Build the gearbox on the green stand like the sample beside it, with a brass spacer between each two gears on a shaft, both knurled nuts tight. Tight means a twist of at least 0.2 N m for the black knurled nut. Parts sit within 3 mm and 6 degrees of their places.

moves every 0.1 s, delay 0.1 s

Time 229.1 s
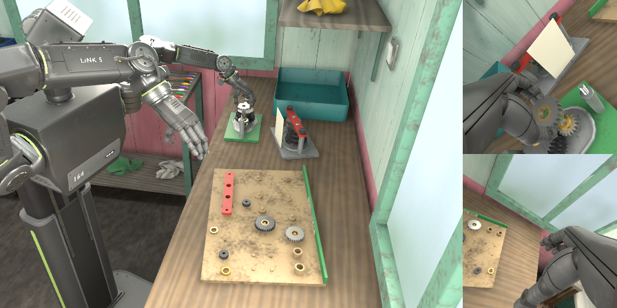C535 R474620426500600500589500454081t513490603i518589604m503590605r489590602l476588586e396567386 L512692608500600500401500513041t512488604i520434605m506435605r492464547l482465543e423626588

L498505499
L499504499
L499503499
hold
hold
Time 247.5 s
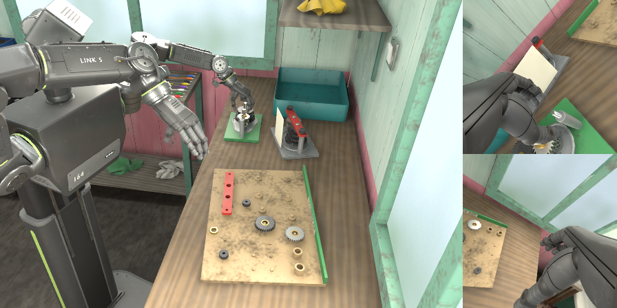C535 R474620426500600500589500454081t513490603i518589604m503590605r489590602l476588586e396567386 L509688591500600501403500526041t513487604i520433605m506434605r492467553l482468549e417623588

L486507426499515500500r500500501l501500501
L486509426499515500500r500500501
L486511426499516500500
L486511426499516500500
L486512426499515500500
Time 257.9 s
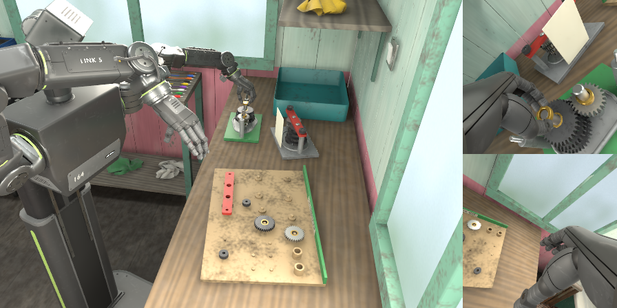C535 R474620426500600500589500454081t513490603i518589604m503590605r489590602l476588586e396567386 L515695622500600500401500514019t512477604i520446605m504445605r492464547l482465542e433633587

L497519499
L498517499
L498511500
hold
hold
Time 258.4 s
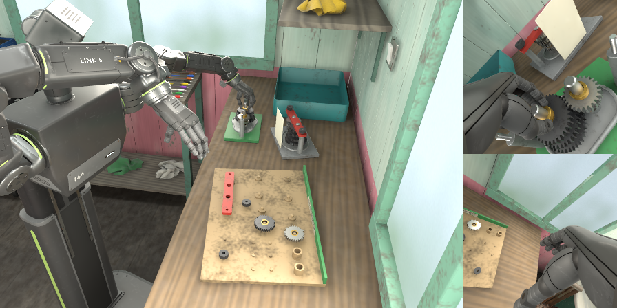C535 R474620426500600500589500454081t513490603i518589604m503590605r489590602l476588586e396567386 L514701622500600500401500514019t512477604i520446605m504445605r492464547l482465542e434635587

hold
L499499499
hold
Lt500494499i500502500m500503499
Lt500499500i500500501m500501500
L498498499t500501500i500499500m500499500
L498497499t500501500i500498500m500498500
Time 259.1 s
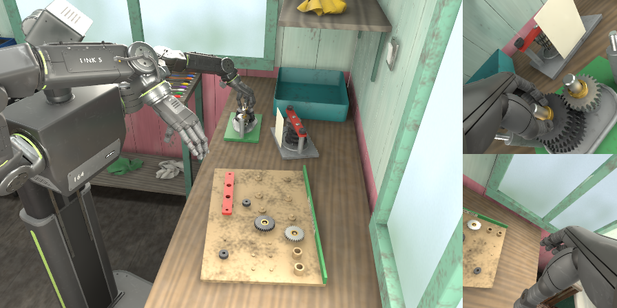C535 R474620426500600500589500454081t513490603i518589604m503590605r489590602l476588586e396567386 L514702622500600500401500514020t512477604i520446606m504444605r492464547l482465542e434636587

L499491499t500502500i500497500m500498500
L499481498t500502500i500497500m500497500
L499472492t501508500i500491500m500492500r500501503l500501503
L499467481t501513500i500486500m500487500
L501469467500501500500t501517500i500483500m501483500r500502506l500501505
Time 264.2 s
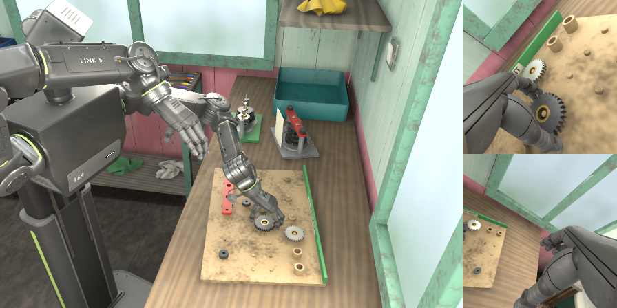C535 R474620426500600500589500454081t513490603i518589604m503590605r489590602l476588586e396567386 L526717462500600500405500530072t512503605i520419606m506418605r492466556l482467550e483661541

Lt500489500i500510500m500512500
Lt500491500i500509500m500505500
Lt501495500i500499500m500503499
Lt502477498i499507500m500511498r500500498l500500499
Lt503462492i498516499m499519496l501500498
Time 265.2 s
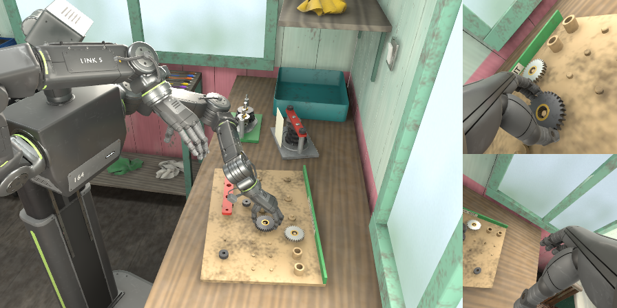C535 R474620426500600500589500454081t513490603i518589604m503590605r489590602l476588586e396567386 L526717462500600500405499530053t513492605i520427606m505427605r492466552l482467546e483661541

Lt501467492i498516498m500519496r500500498
Lt501473495i499512499m500515497r500500498l500499498
Lt501477497i499510500m500513498r500500498
Lt500481498i499508500m500511498r500499498
L498497500t500483498i499507499m500510498l500499499
L498494500t501480498i499509500m500512498
L498487501t502468494i498514499m500517496r500499499
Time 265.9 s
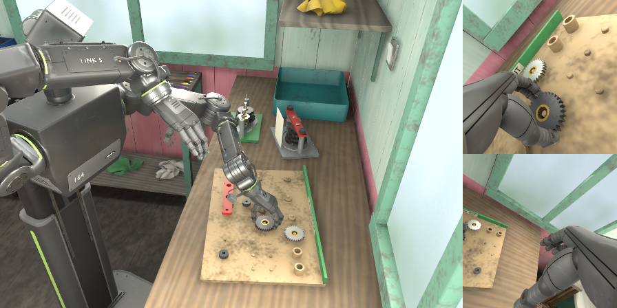C535 R474620426500600500589500454081t513490603i518589604m503590605r489590602l476588586e395567386 L526717462500600500405499530054t512494605i520427606m505427605r492466548l482466544e483661541

L498480504t503458488i498520498m500523494
L498477513t503457487i498521497
L497480526500499500500t504456486i498522497m500525493r499499499e494483524
L496483540500498500500t504458487m500524494e488479535
L495485554t503462490i497519498m500521495
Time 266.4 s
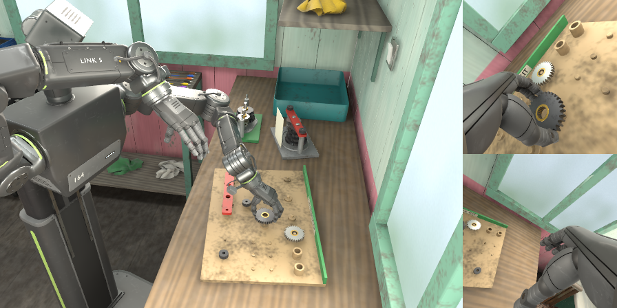C535 R474620426500600500589500454081t513490603i518589604m503590605r489590602l476588586e395567386 L525711465500600500405500530052t512492605i521428606m505428605r492465547l482465543e483657545

L494485564500498500500t502469493i497515498m500518496
L494485569500498500500t502476496i498511499m500515497
L494484572500498500500t502481498i498509500m501512499
L494484572500498500500t501484499i499507500m501511499
L494484573500498500500t501485499
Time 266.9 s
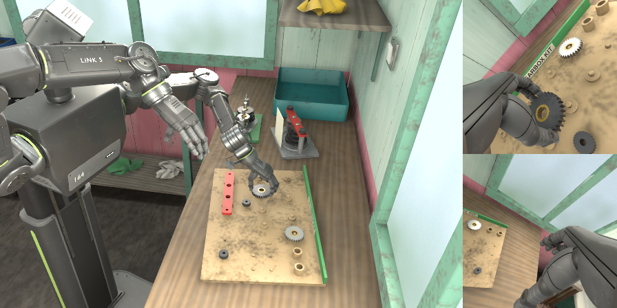C535 R474620426500600500589500454081t513490603i518589604m503590605r489590602l476588586e395567386 L524705490500600500404500527054t512493605i520427605m505428605r491464547l482465543e472646565

L494484573500498500500t501477496i498510499m500513497
L493484573501497500500t503464491i498516498m500519495r500500501
L493484573t504455486i498521497m499523493
L494484573501497500500
L494484573t503458488r500500499e458466514
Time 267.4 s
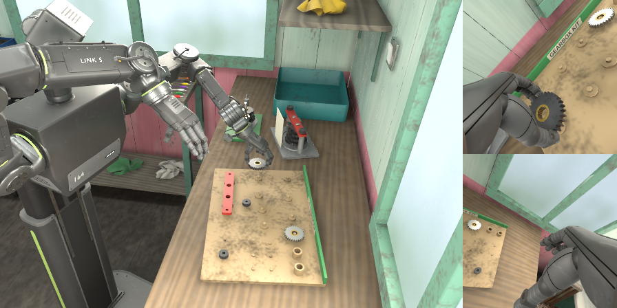C535 R474620426500600500589500454081t513490603i518589604m503590605r489590602l476588586e395567386 L522700520500600500403500524053t512493604i520428605m505428605r491464548l482465543e453629580

L494483573500498500500t502463491i498518498m501520495e460469510
L494483573500498500500t502470494i498514499m501517496
L494483573500497499500t501476496i498510499m501513497
L494484573t500481498i498508500m501511498
L494484573501497499500t500484499i498506500m501509499
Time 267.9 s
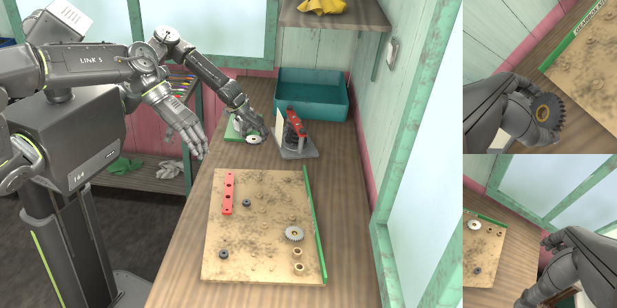C535 R474620426500600500589500454081t513490603i518589604m503590605r489590602l476588586e396567386 L520694549500600500402500522053t512494605i520428605m505428605r491464547l482465543e437615584

L494484573t500483499i499507500m501511499
L494486573501498500500t501476497i499510500m500513498
L494489573500498500500t503464492i498517498m500519495
L493493573500498500500t504456487i498521497m499524493
L493496574500498500500t504455486i498522497
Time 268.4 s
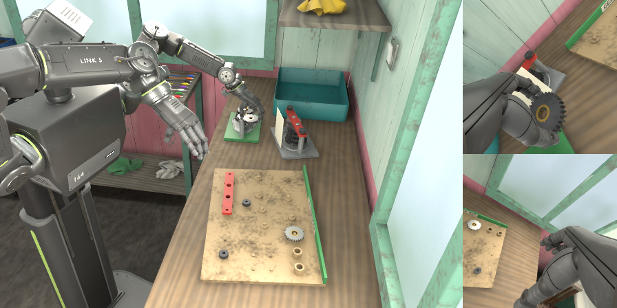C535 R474620426500600500589500454081t513490603i518589604m503590605r489590602l476588586e396567386 L518689579500600500402500518053t512494605i520428606m506428606r491464547l482465543e428614586

L493498573500498500500
L493500572501498500500t504459488i498520497m500522494
L494501567501498500500t503464491i499517498m500519495
L495502559t502471495i499513499m500516497r500499500
L496503546501499500500t501477496i499510499m500513497
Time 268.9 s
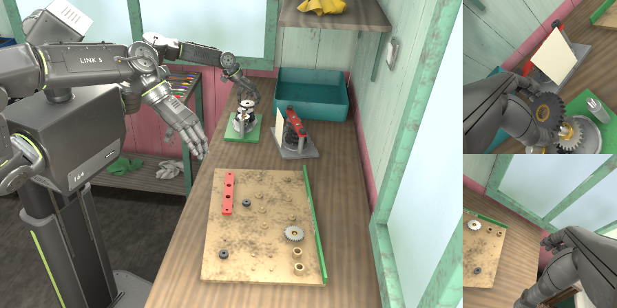C535 R474620426500600500589500454081t513490603i518589604m503590605r489590602l476588586e396567386 L516689609500600499401500515053t512493605i519428605m505428605r491464547l482465543e427624588

L496505532t501481498i499508500m500511498
L497505518t501484498i499507500m501510498
L498503508t501480498i499509500m500512498
Lt502473496i499512499m500515497
Lt503463492i499517498m500520495
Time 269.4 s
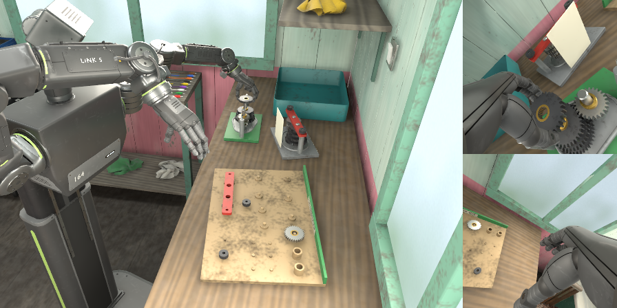C535 R474620426500600500589500454081t513490603i518589604m503590605r489590602l476588586e395567386 L515691622500600500401500514054t512494604i520427606m506428606r491464547l482465543e433630587

Lt504458488i498520497m500522493
hold
L499499499t504459489i498519498m499521495
L499500500t503462490i498517498m499520495
L498502500t503466493i499515499m499518496
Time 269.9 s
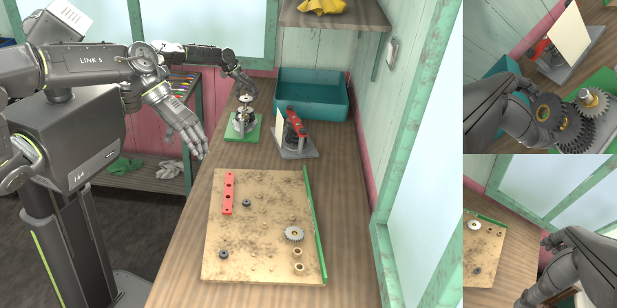C535 R474620426500600500589500454081t513490603i518589604m503590605r489590602l476588586e395567386 L515691623500600500401500514053t512494605i520428605m506429605r491464547l482465543e433630587

L498502500t502472495i499512499m500515497
L498503500t502477497i499510500m500513498
L498502500t502480498i499509500m500511498
L498503500t501481498i499508500
L498503500t501477497i499510499m500513497
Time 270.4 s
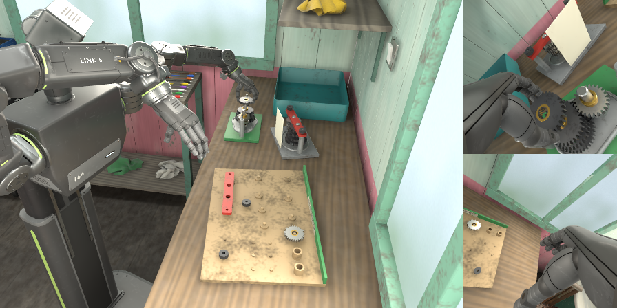C535 R474620426500600500589500454081t513490603i518589604m503590605r489590602l476588586e395567386 L515693623500600500401500514054t512494605i520427606m506428606r491464547l482465543e434631587

L499504499t502468494i498515499m500517496
L499504499t503458488i498520497m499522494
L499505499t504457487i498520497
L498505499
L498505499t503460489
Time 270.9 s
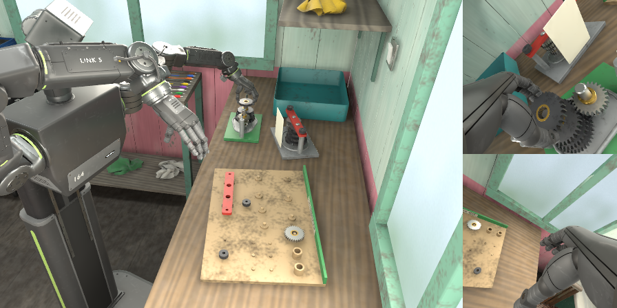C535 R474620426500600500589500454081t513490603i518589604m503590605r489590602l476588586e395567386 L515695623500600500401500514053t512493604i519428605m505429605r491464547l482465543e434632587

L498505499t502465491i499517498m500519495
L498504499t502471494i499514499m501516496
L498504499t501477496i499511499m501513497
L498504499t501480498i499508500m501511498
L498504499t500483499i499507500m500510499
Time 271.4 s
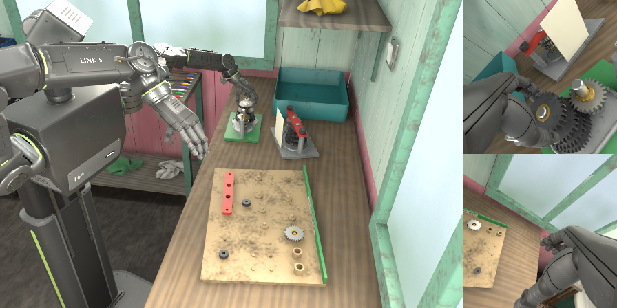C535 R474620426500600500589500454081t513490603i518589604m503590605r489590602l476588586e395567386 L515698623500600500401500514053t512494604i519428605m506428605r491464547l482465543e435633587

L499504499t500482499
L498504499t501476497i499510499m500513497
L498504499t502466493i499515498m499518495
Lt504456487i499521497m499523493
Lt504455486m499523493
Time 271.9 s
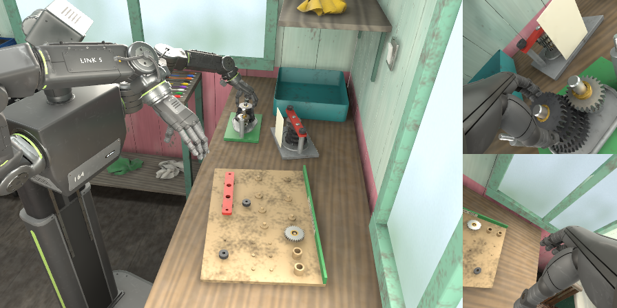C535 R474620426500600500589500454081t513490603i518589604m503590605r489590602l476588586e395567386 L515700623500600500401500514054t512494605i519428605m506428605r491464547l482465543e435634587

Lt504456487m500522494
Lt504460489i498519498m500521495
Lt503465492i498516499m500518496
Lt502472495i498512499m500515497
Lt501485499i499506500m500508499
Lt500499500i500501500m500501500
L499499499t500501500i500499500m500499500
L499498500t500501500i500499500m500499500
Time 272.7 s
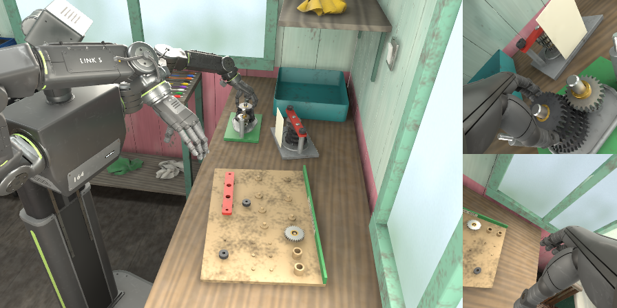C535 R474620426500600500589500454081t513490603i518589604m503590605r489590602l476588586e396567386 L515700623500600500401500514056t512496605i520427605m506428605r491464547l482465543e435634586

L499491499t500501500i500498500m500498500
L499481497t500502500i500497500m500498500
L500473490t501508499i500492500m500492500r500502502l500500501
L502470478t501510499i500490500m500488500r500501503l500502505
L505473464t501507500m500491500r500502505l500501504
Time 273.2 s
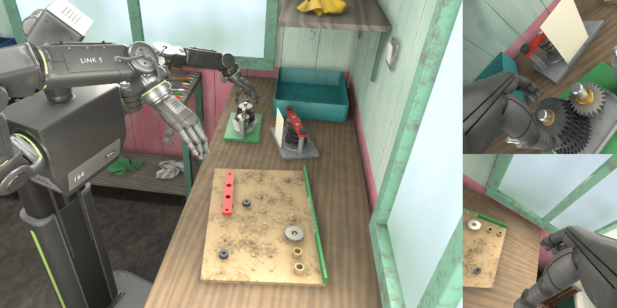C535 R474620426500600500589500454081t513490603i518589604m503590605r489590602l476588586e396567386 L515695621500600500401500514068t512501604i520420606m506421606r491465548l482465544e434632587

L508479449i500497500m500497500r500500504l500501502
L510486439t500500501i500501500r500500502l501501502
L511491431r500500502l501501502
L512495427t500499500l501501502
L512498425499501499500r500500502
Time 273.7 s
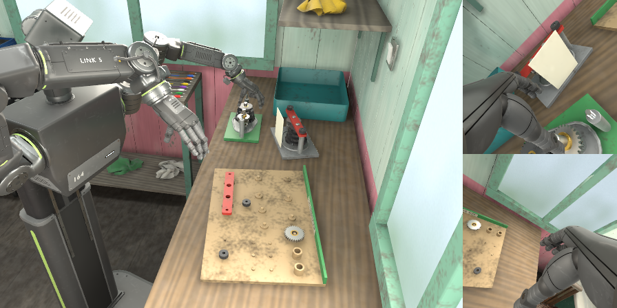C535 R474620426500600500589500454081t513490603i518589604m503590605r489590602l476588586e396567386 L519688600500600501401499514078t512506605i520417606m506416606r492465553l482468548e428623587

L512501425t500499500l500500501
L512504425r500500501
L512506425r500501501
L512508425499501500500
L512509426
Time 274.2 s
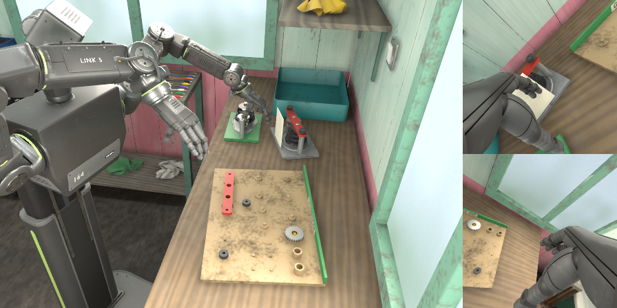C535 R474620426500600500589500454081t513490603i518589604m503590605r489590602l476588586e396567386 L525690570500600501401500515076t512505605i520417605m506416606r492466555l482468550e434614585

L512510426
L512510427
L513510427
L513510427
L513510427
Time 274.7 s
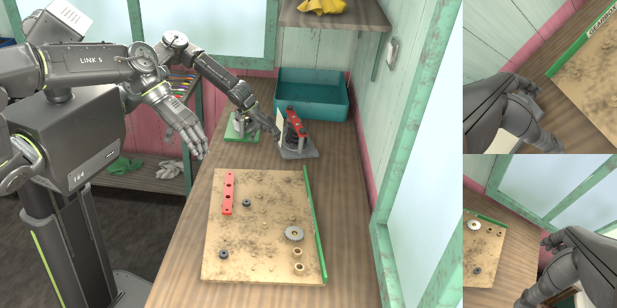C535 R474620426500600500589500454081t513490603i518589604m503590605r489590602l476588586e396567386 L530694541499600500401499516076t512505605i520417605m506416606r492466555l482468550e446620582

L512510427
L512509427
L512509426499501499500
L512509426
L512510426e541541456
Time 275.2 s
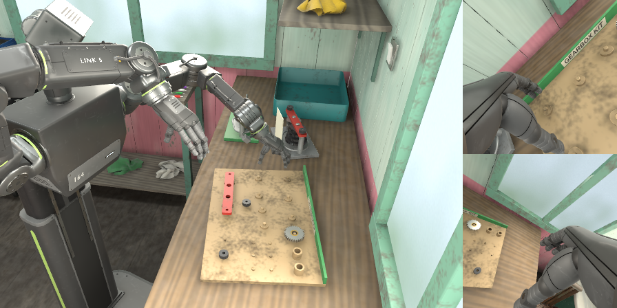C535 R474620426500600500589500454081t513490603i518589604m503590605r489590602l476588586e395567386 L536698511500600500401500516076t512505605i520417605m506416606r492466555l482468550e463638574

L512510427e540537450
L511510427
L511509426
L511509426500501500500
L512510427
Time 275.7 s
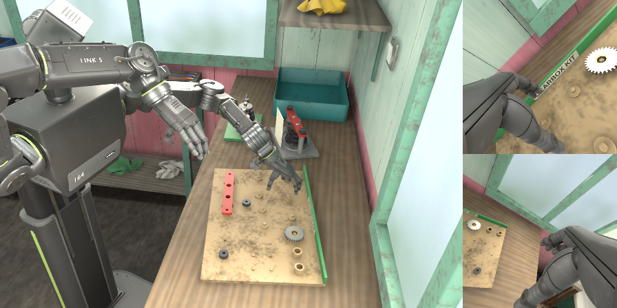C535 R474620426500600500589500454081t513490603i518589604m503590605r489590602l476588586e395567386 L541703482500600500401500516076t512505605i520417605m506416606r492466555l482468550e479653554

L511510430
L510509434
L508507444
L506505456
L504504471
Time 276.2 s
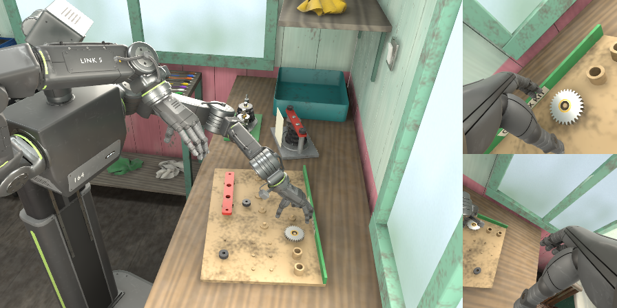C535 R474620426500600500589500454081t513490603i518589604m503590605r489590602l476588586e395567386 L546707455499600500401499517076t512505605i520417605m506416606r492466555l482468550e487662529

hold
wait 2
L499499500
hold
L499500500t500498500i500502500m500502500
L500506501t500496500i500504500m500504500e500499500
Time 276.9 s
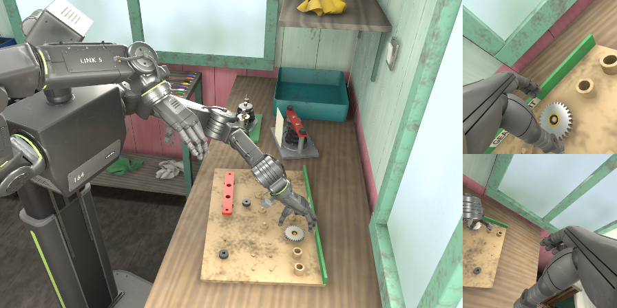C535 R474620426500600500589500454081t513490603i518589604m503590605r489590602l476588586e395567386 L547708450500600500401500517076t512505605i520417605m506416606r492466555l482468550e488663522

L500512502t500498500i500502500m500499500
L500518503t500490501i500504501m500504500r500500499
L500520503t500499500i500501500m500502500r500499500
L500519502t500493501i500503501m500504500r500500499
L499516501t501485500i500508500m499507500r500500498l501499498
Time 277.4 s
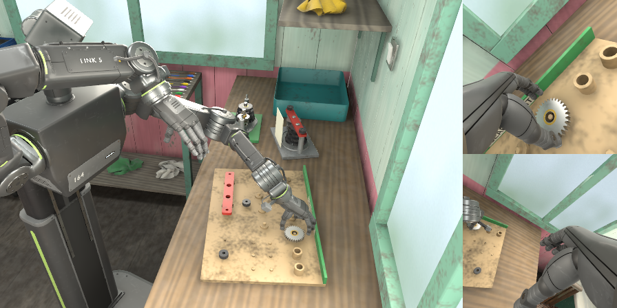C535 R474620426500600500589500454081t513490603i518589604m503590605r489590602l476588586e395567386 L547713450500600500401500517064t513497605i520421606m506420606r492466555l482468550e488664522

Lt500503499i500499499m500500499r500500501l500500501
Lt500508499r500500501l500500501
L499501500t500512499i500495499m500496500
Lt500505499
hold
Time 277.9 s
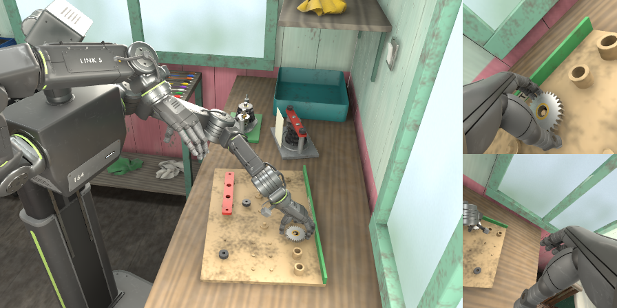C535 R474620426500600500589500454081t513490603i518589604m503590605r489590602l476588586e395567386 L548717451500600500401500517067t513500605i520421605m505421605r492466555l482467550e487665521

Lt500499500
Lt500495500i500507500m500506500
Lt500490500i500512500m500511500
Lt500488500i500513500m500512500
Lt500499500i500501500m500500499
Lt500489500i499503500m500502499r500500499l500500499
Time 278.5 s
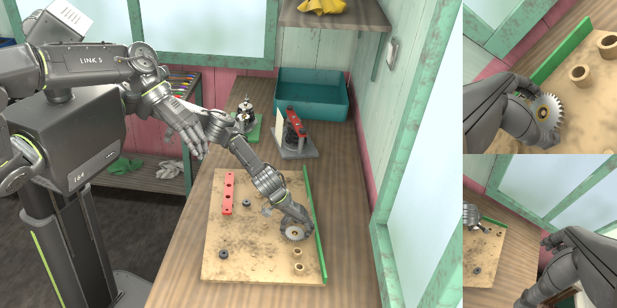C535 R474620426500600500589500454081t513490603i518589604m503590605r489590602l476588586e395567386 L548717451500600500401500517052t513494604i520430605m505429606r492466555l482467550e487666521

Lt502472496i499512499m500510498r500500497l501500498
Lt504458489i498521497m500518496
Li498522497m500518496l501499498
Lt504458486i498526495m499523494r500500498l501500498
Lr500500498
Lt503461487i498524495m500520494r500500498l500500498
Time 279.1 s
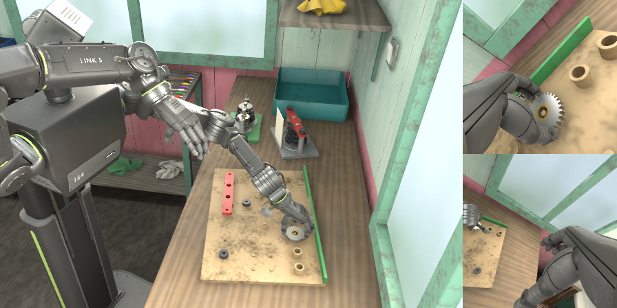C535 R474620426500600500589500454081t513490603i518589604m503590605r489590602l476588586e395567386 L548717451500600500401500517048t513491605i520430605m504430605r492466552l483467547e487666521

Lt503466491i498520497m500517496r500500498l500500498
Lt502472494i499517498m500514497r500500498
Lt502477496i499514499m500511498r500500498l500499498
Lt501480497i499512499m500509499r500499498
Lt501483498i499511499m500508499
L499497500t501481498i499512499l500499499
L499494500t502474495i498515498m500512497r500499499
L499488501t503466492i498519497m500516496
L498481504t504461489i498521496m500518495
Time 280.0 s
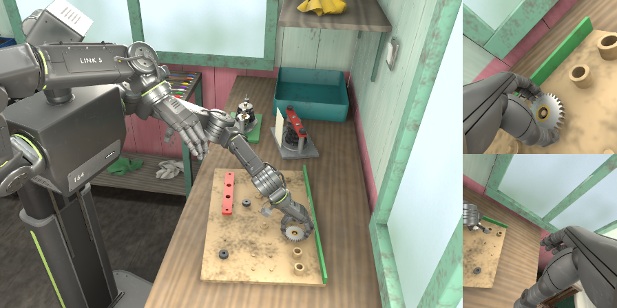C535 R474620426500600500589500454081t513490603i518589604m503590605r489590602l476588586e395567386 L548717451500600500401500517050t512492605i520430605m505430605r492465548l482465543e487665521

L496478512i498522496r499499499
L493480522
L490484535t503464490i498520496m500517496
L488486548t502468492i499518497m500515496
L486487558t502472494i499516498m500513497e487485555
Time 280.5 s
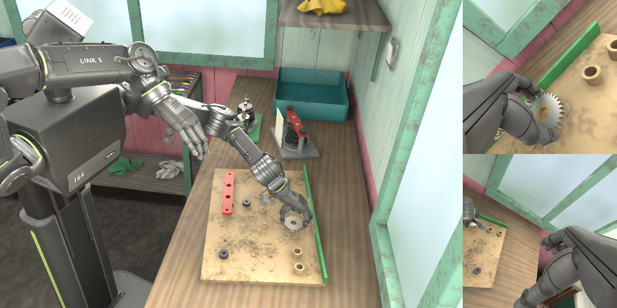C535 R474620426500600500589500454081t513490603i518589604m503590605r489590602l476588586e395567386 L546710456500600500401500517049t513492605i520430605m505431605r491464547l482465543e487663528

L484487564t502475496i499514499m500511498e483480559
L483487567t502477496i498513498m500510498
L483487568t502479497m500509498
L483487568501499500500i498513498
L483486568t502475496i499514498m500511498
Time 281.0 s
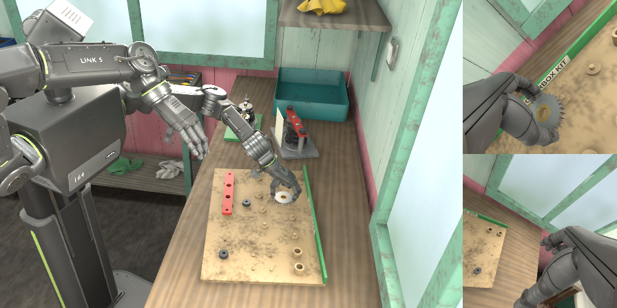C535 R474620426500600500589500454081t513490603i518589604m503590605r489590602l476588586e395567386 L541705481500600499401500517049t513492605i520430605m505430605r491464547l482465543e480655552

L483486568t502471494i499516498m500512497
L483486568t502467493i499518498m500514497
L483487569t503466492i498518497
L483486568m500515497
L483486568t503467493m500514497
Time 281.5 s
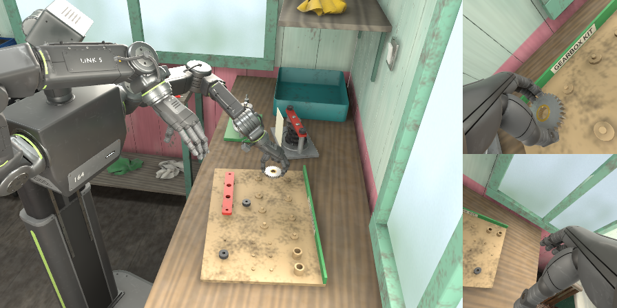C535 R474620426500600500589500454081t513490603i518589604m503590605r489590602l476588586e395567386 L534701509500600500401500516049t512492605i521431605m505431605r491464547l482465543e465641572

L483486568500499500500
L483486568t503469494i498516498m500513497
L483486568t503471494m500512497e460460514
L483486568t503472495i498515498e463463509
L483486568t503473495i499515498m500511498
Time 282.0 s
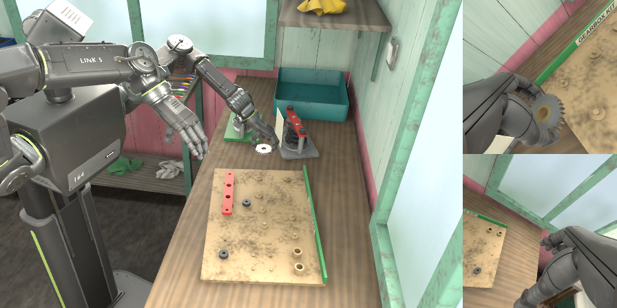C535 R474620426500600500589500454081t513490603i518589604m503590605r489590602l476588586e395567386 L528696537500600500401500516049t513492605i520431605m505431605r491464547l482465543e449622581

L483486568t502473495
L483486568
L484486568
L484486568501499500500
L483488568
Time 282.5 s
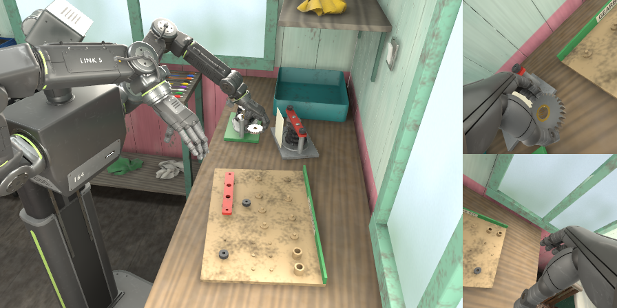C535 R474620426500600500589500454081t513490603i518589604m503590605r489590602l476588586e395567386 L522691564500600500401500515049t513492605i520431605m505431605r491464547l482465543e436609583

L482491568500499500500
L482494567
L483497566
L485498559
L487499549
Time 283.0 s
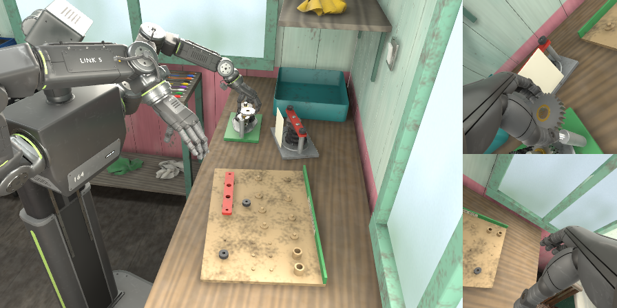C535 R474620426500600500589500454081t513490603i518589604m503590605r489590602l476588586e396567386 L515688592500600499401500514049t513492605i521431605m506431605r491464547l482465543e425616586

L490502536
L493507524
L495508514
hold
L498502502
